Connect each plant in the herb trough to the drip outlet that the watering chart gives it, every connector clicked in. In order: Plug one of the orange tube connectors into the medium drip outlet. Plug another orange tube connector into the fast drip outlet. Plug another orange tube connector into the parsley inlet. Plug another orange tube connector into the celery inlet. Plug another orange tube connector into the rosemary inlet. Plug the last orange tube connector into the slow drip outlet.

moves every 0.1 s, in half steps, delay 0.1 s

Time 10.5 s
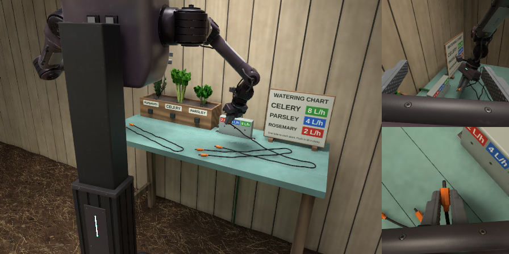C521 R556620579477586546589500545014e519507541 L484541589600507503501519402110e353549544

R506520508500538500500e475504505
R506520508500538500500e467510505
R504520509500536500500
R506520508502536499500
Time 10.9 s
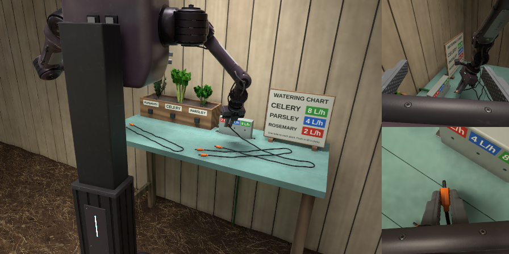C521 R557624582491586550598500518014e514508542 L484541589600507503501519402110e353549543

R506522508500538500500
R506520508500538500500
R506518508499536498500
R506516508499536498500e484506501
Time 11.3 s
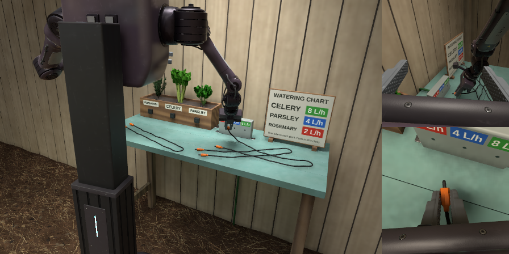C521 R559630585507586551599500486014e511507542 L484541589600507503501519402110e353549543

R508514512502536499500e477514501
R513516520502532499500e483526500
R517518529500524500500e501528497
R519514528500516500500e505530497
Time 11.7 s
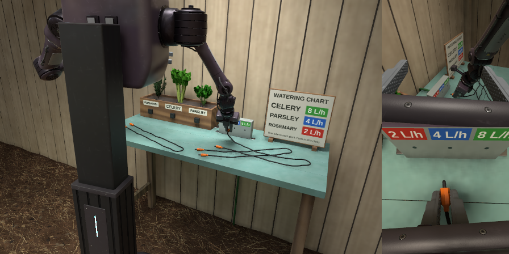C521 R560633587519586548593500463014e507510543 L484541589600507503501519402110e353550544

R517508522500510500500e498530497
R508502512
hold
hold
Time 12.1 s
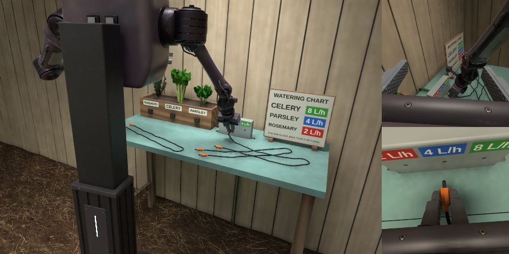C521 R564636593524586545588500453014e507515542 L484541589600507503501519402110e353549544

hold
hold
R509500506500502500500
R516502516500504500500e512520497
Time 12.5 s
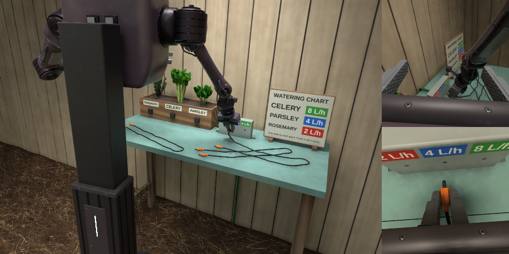C521 R564636593524586545588500453014e507515542 L484541589600507503501519402110e353549544

R516502516e507524496
R511500512e505520497
R506498508e505510497
R504496507e509512499
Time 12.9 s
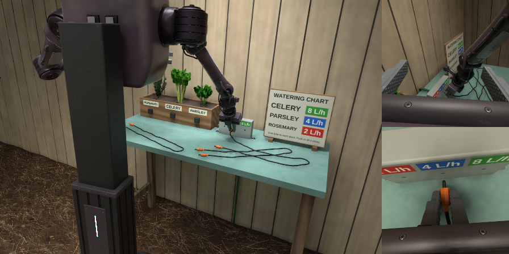C521 R567637597525586545588500452014e508518541 L484541589600507503501519402110e353549543

R504496507e506512498
R506498508e505514497
R507498510e504514495
R506498508e505518497
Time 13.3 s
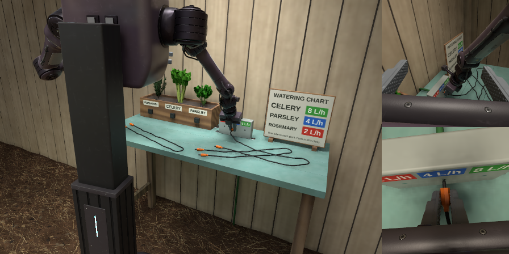C521 R568637600525586545588500452014e508519541 L484541589600507503501519402110e353549544

hold
hold
hold
R506498508
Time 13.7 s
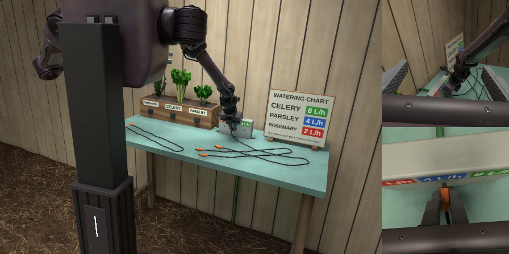C521 R569637600525586544588500452014e508521541 L484540589600507503501519402110e353549544

R509496513
R510496515
R512496518
hold
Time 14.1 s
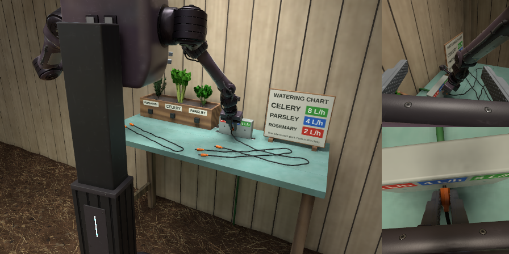C521 R569636601524587543587500452014e509521541 L483540588600507503501519402110e353549544

hold
R505496504
R502498499
R499498496
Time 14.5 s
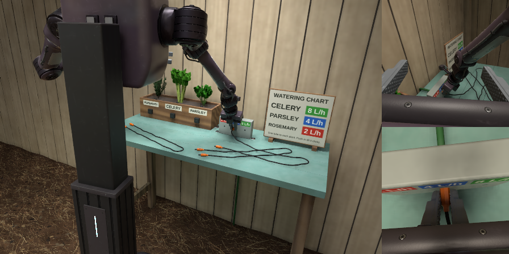C521 R570636602525586544588500452014e510522540 L484541589600507503501519402110e353549544

R498498494
hold
hold
R498498494500500500515
hold
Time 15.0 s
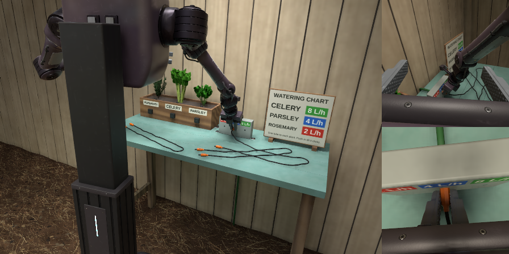C521 R570637602525586545588500452014e509521541 L484541589600507503501519402110e353549544

hold
hold
hold
hold
hold
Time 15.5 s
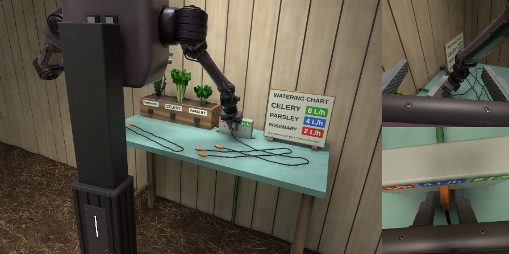C521 R569636601525586545588500452029e508521541 L484540589600507503501519402110e353549543

hold
R499492496
R496476491
R491464480500494500500
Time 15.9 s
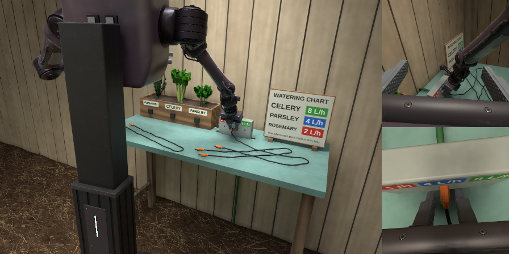C521 R569635601525586545588500452029e508521541 L484541589600507503501519402110e353549543

R482460466500484500500e480466506
R475466456500476500500e492462506
R471472450500468500500e498466504
R469480444498464501500e502470503
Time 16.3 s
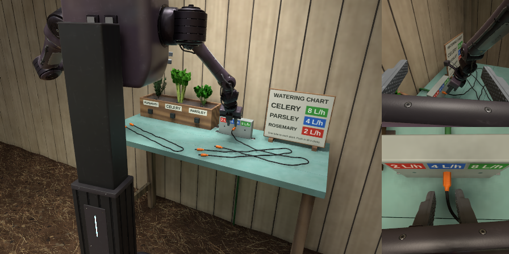C521 R565628594519586548593499464029e503513542 L484540589600507503501519402110e353549543

R467486440498464501500e504480502
R470490448500464500500e516484502
R476494461498462501500e523496502
R481496469498462501500
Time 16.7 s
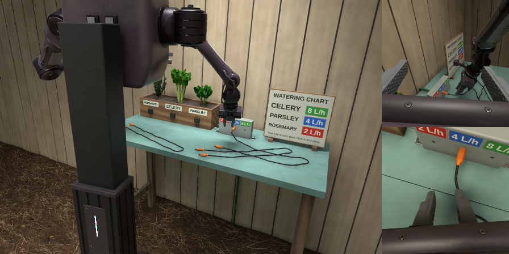C521 R558625582505586551600499491029e504507543 L484540589600507503501519402110e353549544

R483500471498462501500
R483502471500462500500
R483502471500462500500
R480502467497464499500
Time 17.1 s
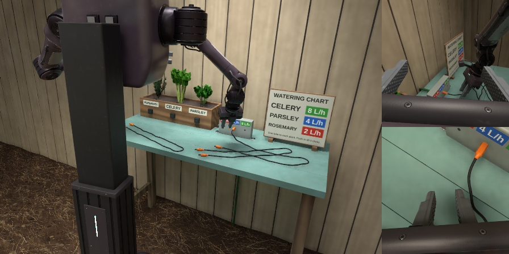C521 R554625576491587549598498521029e506510542 L484541589600507503501519402110e353549543

R480502467498464501500
R479504466500462500500
R482504466500462500500
R482502466500464500500e519516497
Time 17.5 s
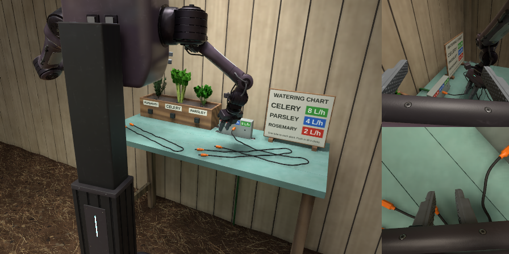C521 R549626569478587544588498547029e508515542 L484541589600507503501519402110e353549543

R482502466498464501500e525504498
R483502468498464501500e525500498
R483502468500462500500e529496497
R483504468500462500500e527498496
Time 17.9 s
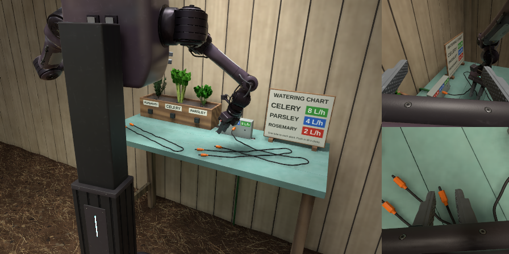C521 R546626563468588537574499567029e513517541 L484541589600507503501519402110e353549544

R484504470499464498500e522496497
R483506464497464499500e519498497
R478506457498464501500e515498497
R475510449498462501500e511504498
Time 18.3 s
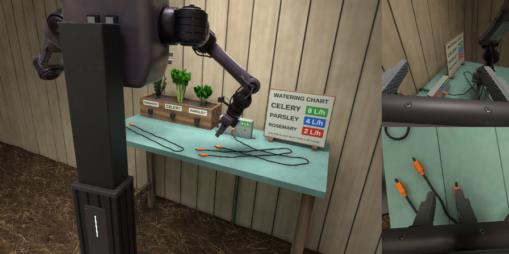C521 R542628555459588524549499587029e517516541 L484540589600507503501519402110e353549544

R475512445500462500500e499512498
R474512447500464500500e494512499
R475514449499464498500e493506500
R480514456499468498500e493508500
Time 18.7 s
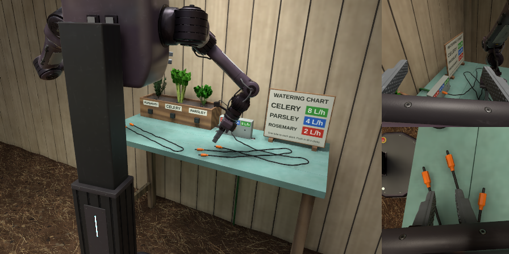C521 R536631544454588511522499597029e517517540 L484540589600507503501519402110e353549544

R484510465498476501500e494510499
R490504478498484501500
R496500491
R499500496
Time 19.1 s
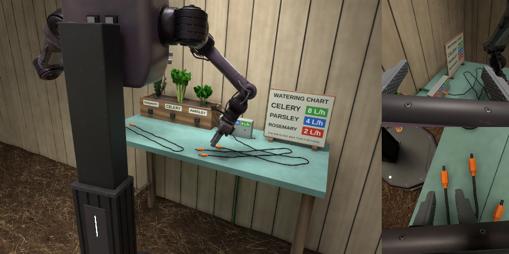C521 R533633538453588503506500600029e516519540 L484541589600507503501519402110e353549544

hold
hold
R490510500
R478524500
R467540501
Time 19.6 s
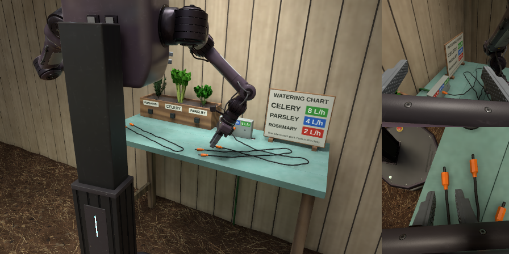C521 R532635538453588503506500600029e515520540 L484541589600507503501519402110e353549544

R462548501
R468544500
R483532500
R492522498
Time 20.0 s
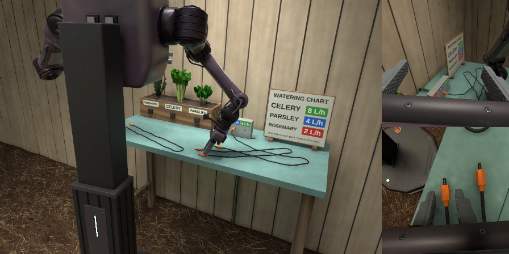C521 R525644538453588503506500600029e512525539 L484541589600507503501519402110e353549544

R493516497
hold
hold
R502498499502500499472
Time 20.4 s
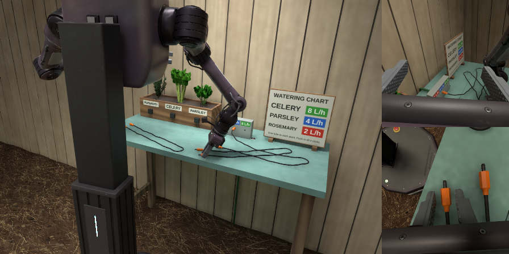C521 R524647538453588503506500600029e512528539 L484541589600507503501519402110e353549544

hold
hold
hold
hold
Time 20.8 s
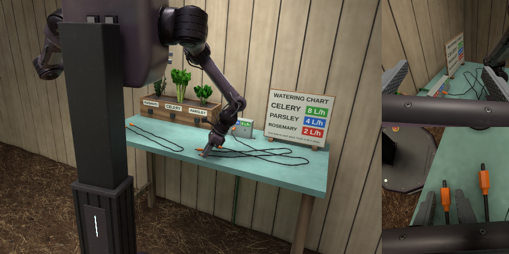C521 R524647538453588503506500600025e512527539 L484541589600507503501519402110e353549544

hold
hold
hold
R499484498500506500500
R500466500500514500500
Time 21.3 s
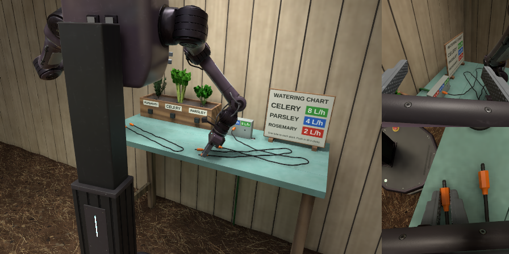C521 R524647538453588503507500600013e512527539 L484541589600507503501519402110e353549544

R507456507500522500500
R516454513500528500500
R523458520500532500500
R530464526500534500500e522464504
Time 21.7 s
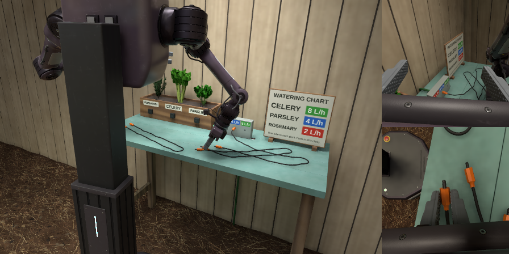C521 R526637541455588512525500597015e511521541 L484541589600507503501519402110e353549544

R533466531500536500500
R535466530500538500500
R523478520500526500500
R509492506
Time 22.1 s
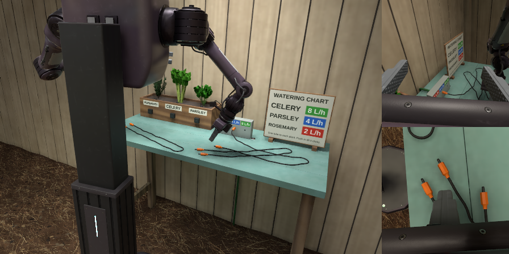C521 R533630548460589523550500587000e515513541 L484541589600507503501519402110e353549544

hold
hold
R499500496500494500528
R499502491500486500500
R499504484500478500500
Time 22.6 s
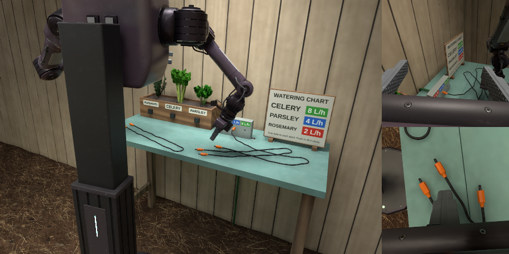C521 R534630548460589523549500587000e516512541 L484541589600507503501519402110e353549544

R498504479501472502500
R498504479501470502500
R498504479500470500500
R497506478500470500500
